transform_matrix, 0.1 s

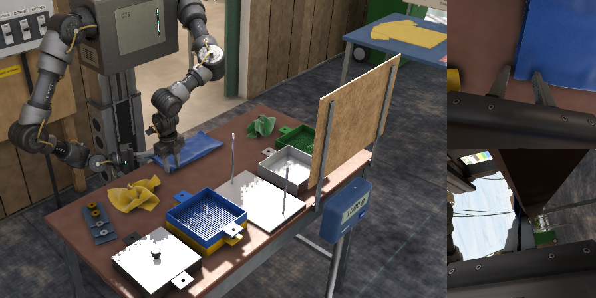R 254 -92 10, 50 87 -1, -2 -1 -100, 3. L 376 -94 20, 0 8 -100, 0 100 8, 39. Base. Camera 1512 -998 1049, -58 60 -55, 72 70 1
right matrix: 0.865 -0.015 0.501 0.254 -0.501 -0.007 0.865 -0.092 -0.010 -1.000 -0.014 0.010; gripper: 0.003
left matrix: -1.000 0.003 0.003 0.376 0.004 0.997 0.077 -0.094 -0.003 0.077 -0.997 0.020; gripper: 0.039
base: 0.000 0.000 0.000

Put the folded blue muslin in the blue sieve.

right matrix: 0.866 -0.016 0.501 0.254 -0.501 -0.007 0.866 -0.093 -0.010 -1.000 -0.014 0.010; gripper: 0.000
left matrix: -1.000 0.004 -0.007 0.377 0.004 0.995 0.104 -0.093 0.007 0.104 -0.995 0.017
